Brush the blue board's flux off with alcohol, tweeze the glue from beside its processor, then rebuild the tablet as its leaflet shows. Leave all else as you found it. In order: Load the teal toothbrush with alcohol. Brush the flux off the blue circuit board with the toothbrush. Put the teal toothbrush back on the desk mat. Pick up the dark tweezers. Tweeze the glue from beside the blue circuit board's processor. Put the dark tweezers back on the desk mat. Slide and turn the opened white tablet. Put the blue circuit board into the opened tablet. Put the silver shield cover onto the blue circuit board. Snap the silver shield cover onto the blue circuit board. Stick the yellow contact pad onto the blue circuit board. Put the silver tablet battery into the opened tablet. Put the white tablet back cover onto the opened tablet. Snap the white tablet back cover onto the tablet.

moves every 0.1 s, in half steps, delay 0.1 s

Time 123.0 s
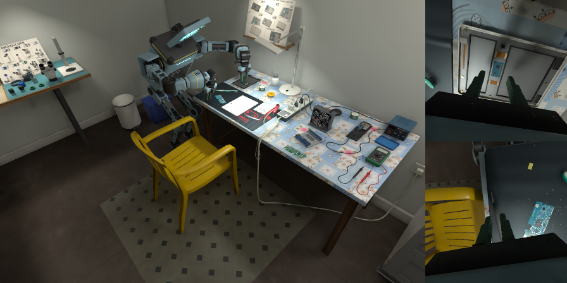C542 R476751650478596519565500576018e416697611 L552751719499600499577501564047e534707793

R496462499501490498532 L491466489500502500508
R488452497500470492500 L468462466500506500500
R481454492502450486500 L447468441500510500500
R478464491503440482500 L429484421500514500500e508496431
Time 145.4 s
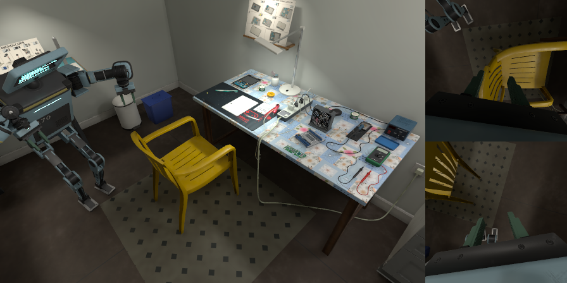C542 R266704476532594488465500406050e206687428 L354704573498600499593503537051e335681642

B499494500
B499496500
B500497500
hold
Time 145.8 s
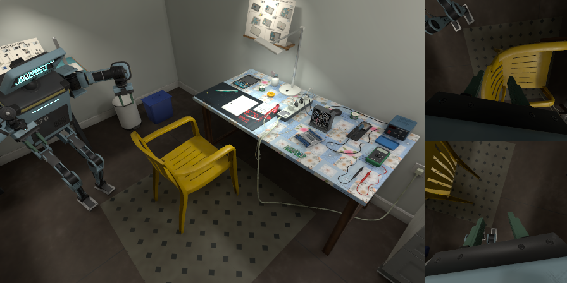C542 R264704474532594488465500406050e205687426 L352704572498600499593503537051e333681640

B501499500
B504498500
B508497500
B512495500
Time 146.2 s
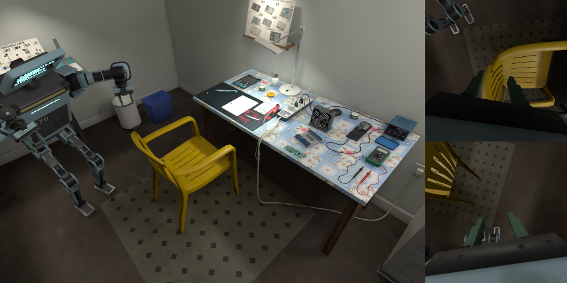C542 R264704474532594488465500406050e205687425 L352704571498600499593503537051e333681639

B516493500
B521491499
B525489499
B528487499
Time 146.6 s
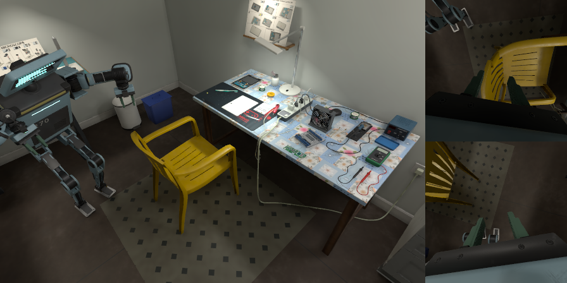C542 R268704468532594488465500406050e209687419 L356704565498600499593503537051e338681633

B532486500
B535485499
B539483499
B542481499
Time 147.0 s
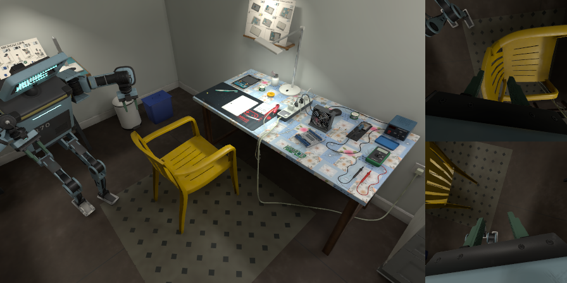C542 R276704455532594488465500406050e217687406 L365704552498600499593503536051e346681621

B545480499
B548479499
B552478499
B554477499
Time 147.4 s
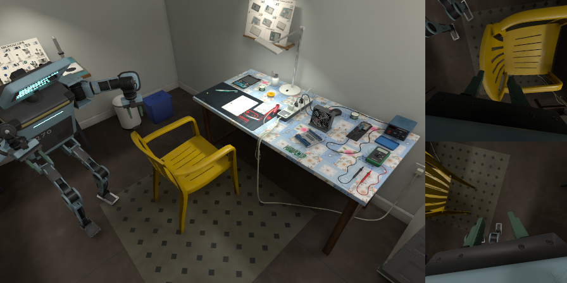C542 R288704437532594488464500407050e228687389 L377704534498600499593503536051e358681602

B556476499
B558474498
B561473498
B563473499
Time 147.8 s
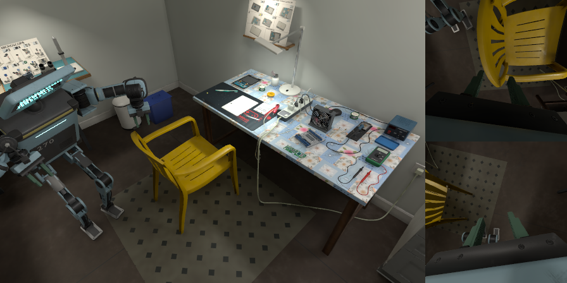C542 R302704415532594487464500407050e242687366 L391704511498600499593503536051e373681580

B564472499
B565471498
B567471498
B568471499
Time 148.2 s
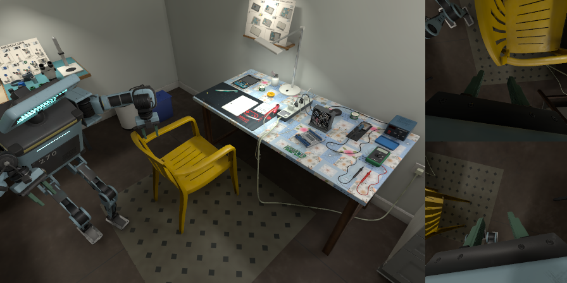C542 R319704389532594487463500407050e259687341 L408704485498600499594503535051e390681554

B569470499
B569470498
B569470498
B569470498
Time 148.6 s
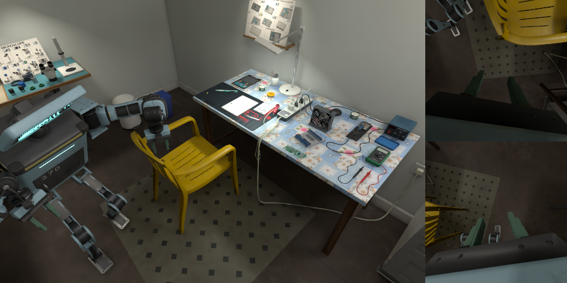C542 R336704361532594487463500407050e276687314 L426704457498600499594503535051e409681526

B569470499
B568470499
B567470498
B566471498
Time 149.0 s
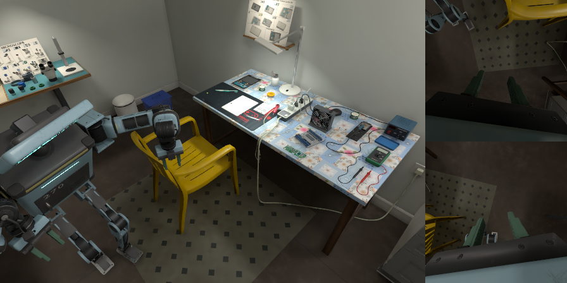C542 R354704333532594487463500407050e293687286 L444704429497600499594503535051e427681498

B565472498
B564473499
B562473499
B560474499
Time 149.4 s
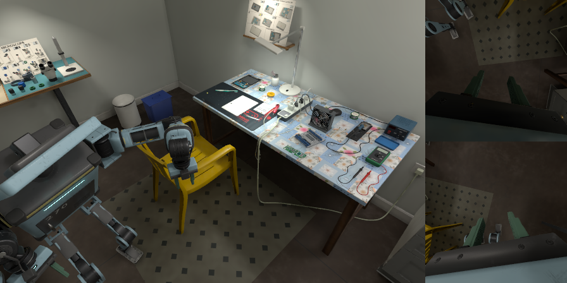C542 R370704307532594487462500407050e309687260 L461704402497600499594503534051e444681471

B557475498
B555476498
B553477499
B550478499
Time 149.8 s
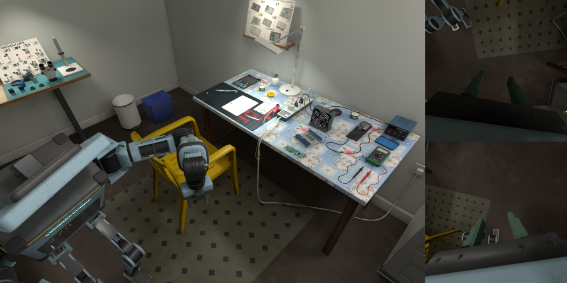C542 R384704283532594487462500408050e323687237 L476704378497600499594503534051e459681447

B547479499
B544481499
B541482499
B538484499
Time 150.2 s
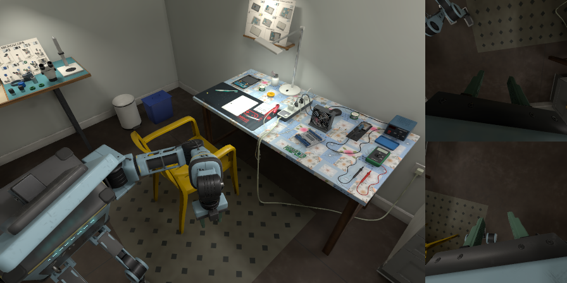C542 R395704266532594487461500408050e335687217 L486704360497600499594503533051e471681427

B534485499
B530487499
B526488500
B523490500
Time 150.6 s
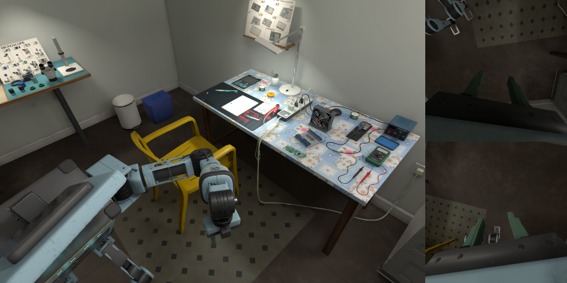C542 R405704249532594487461500408050e343687203 L497704343497600499594503533051e480681413

B519492499
B515494499
B510495500
B506497500
